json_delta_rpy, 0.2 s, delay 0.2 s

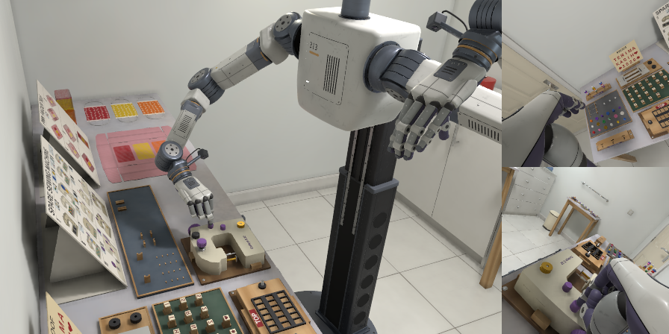R 429 -70 74, -12 33 -93, -9 93 35, 0, tips 21 44 80, 17 48 124, 6 43 74, -10 40 66, -22 39 60. L 317 473 535, 0 0 -100, -100 0 0, 96, tips 15 12 123, 21 -106 124, 4 -106 125, -13 -107 122, -28 -104 102. Base. Camera 939 921 859, -48 -74 -48, -85 53 4

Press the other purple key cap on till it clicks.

{"right": {"position": {"x": -0.8, "y": -0.2, "z": -1.1}}, "left": {"position": {"x": -5.2, "y": 0.0, "z": -0.4}, "rotation": {"roll": 0.0, "pitch": -0.2, "yaw": 0.0}}}
